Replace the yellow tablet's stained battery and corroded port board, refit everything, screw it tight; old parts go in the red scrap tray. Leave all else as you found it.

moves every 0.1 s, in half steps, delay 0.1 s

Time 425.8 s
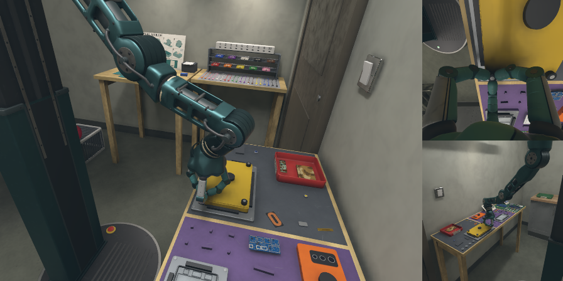C529 R502610370499600500559500419011t500486635i512507636m488507636e458527385

R500502500500612498500
R500502500500612498500
R500502500500612498500
R500502500500612498500
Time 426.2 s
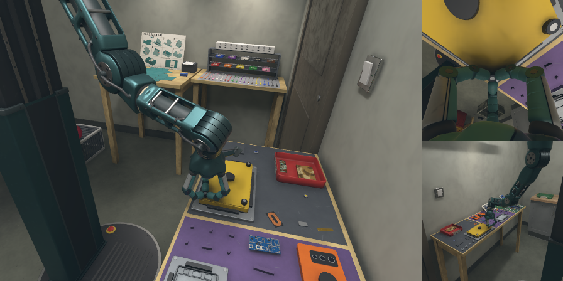C529 R502610370499600500483500402011t500486635i512507636m488507636e444537389

R500502500498614498500
R500502500498614498500
R500502500498612498500
R500502500498612498500
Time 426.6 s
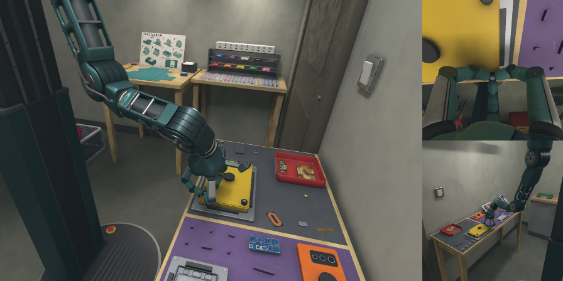C529 R502610370499600501417500445011t500486635i512507636m488507636e432543397

R500502500498608498500
R500500500498600498500
R502500500496570499500i491494493m508494493
R502500500496532499500i492494493m508494493
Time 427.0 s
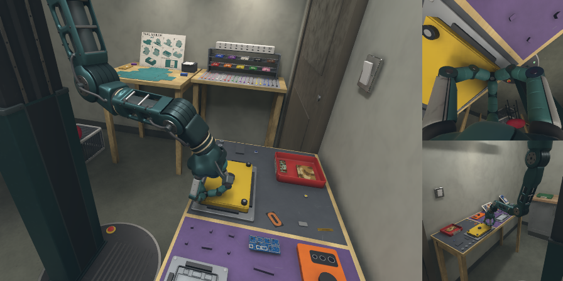C529 R502610370499600501401499515011t500486635i512507636m488507635e427545403

Ri491494493m508494493
Rt500505498m508494494
R502500500498498498500t500504498i492495494m508494494
R502500500498494498500t500502499i496497498m504497498
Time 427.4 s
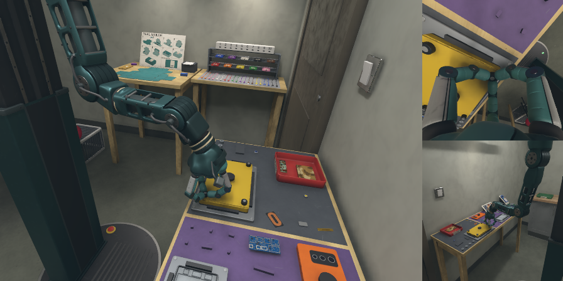C529 R502610370500600500402500522011t500486635i512507635m488507635e426546404

R502500500498490500500t500500499i499500500m500500501
R500500500500474500500t500499500i501500500m499501500
R500502500500456500500t500498500i502501500m498501500
R500502498500430500500t500498499m498501499
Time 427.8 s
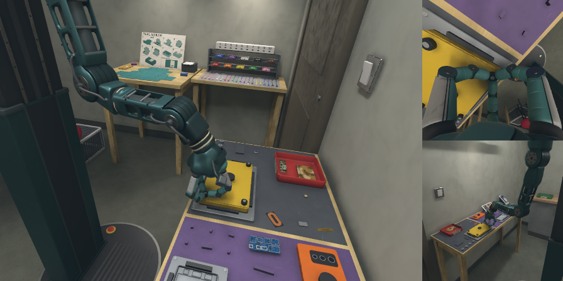C529 R502610370500600500400500509014t500484635i513507636m487507636e427545403

R500500498500406500500t500496500i503502500m497502500
R502498498500392500500
R502498500500388500500i503502500m497502501
R502500500500388500500t500499501
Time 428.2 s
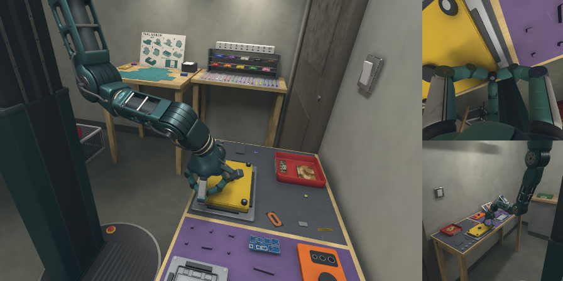C529 R502610370500600500417500445021t500480635i516509636m484509636e434542396

R502500498500388500500
R502498498500390500500
R502498500502390500500
R500500500500388502500
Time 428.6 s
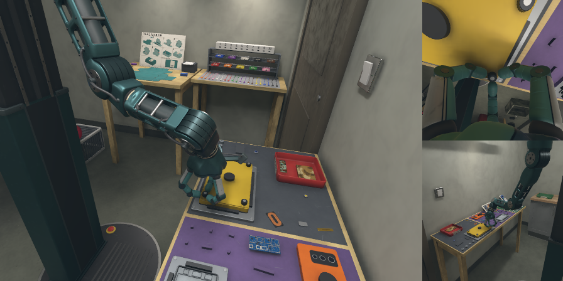C529 R502610370501600499481499402023t500480636i517510636m483510636e447535387

R500500500500388502500
R502498502500390500500
R502498502500390500500
R500498502500390500500
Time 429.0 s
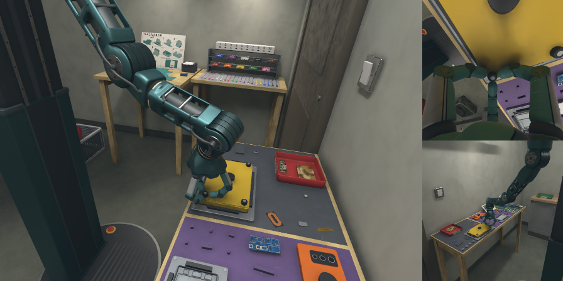C529 R502610370501600500565499424024t500480636i517510636m483510636e460526385

R500498502500388502500
R500500502500388502500
R500500502500390500500
R500500500500390500500
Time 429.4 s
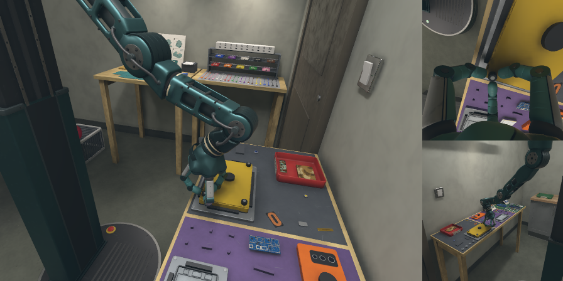C529 R502610370500600501599500485024t500480636i517510636m483510636e464525391

R500500500500390500500
R498500500498390500500
R498500502498388500500
R498500502500388500500
